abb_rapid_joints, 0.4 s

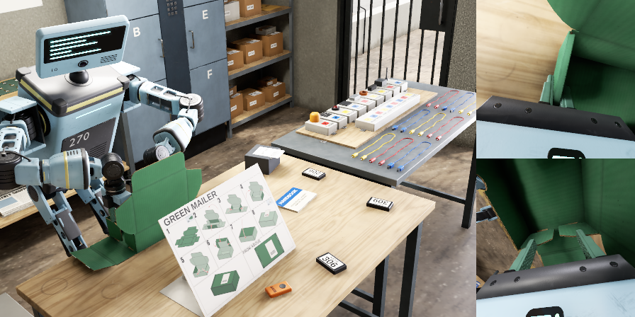R joints 115 45 -97 100 -92 83 -27, 512 -235 86, -1 -1 -100, 99 -14 -1, 78. L joints 108 12 -101 92 -125 72 81, 554 -8 31, 44 -6 -90, -12 -99 1, 9. Torso joints 409. Base. Camera 1738 -1176 1021, -55 71 -44, 81 59 -5
T_ROB_R: MoveAbsJ [115.3,45.1,-96.7,100.3,-91.9,83.4,-26.8], vmax, fine, tool0;
T_ROB_R: g_MoveTo 77.8;
T_ROB_L: MoveAbsJ [107.8,12.5,-100.7,91.7,-125.4,71.7,81.3], vmax, fine, tool0;
T_ROB_L: g_MoveTo 9.4;
Set_torso [408.7];
Set_base [0.0,0.0,0.0];

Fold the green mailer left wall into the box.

T_ROB_R: MoveAbsJ [114.7,45.0,-97.0,99.8,-91.9,83.1,-27.0], vmax, fine, tool0;
T_ROB_R: g_MoveTo 78.3;
T_ROB_L: MoveAbsJ [105.9,12.3,-102.2,90.0,-127.4,69.8,81.7], vmax, fine, tool0;
T_ROB_L: g_MoveTo 8.2;
Set_torso [407.2];
